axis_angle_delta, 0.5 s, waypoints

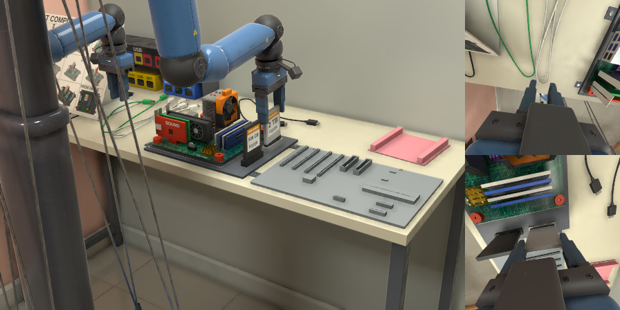R 461 -220 931, 9 0 -100, 100 0 9, 69. L 350 225 934, 0 0 -100, 0 -100 0, 26. Base. Camera -799 -1000 1489, 74 53 -42, 58 -82 -3

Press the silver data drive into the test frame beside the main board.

right position: 0.0 0.0 -0.5; rotation: -0.06 1.00 0.04 3.0; gripper: 5.9
left position: -0.1 0.0 0.1; rotation: -0.86 0.50 -0.09 0.5
base: 0.0 0.0 0.0
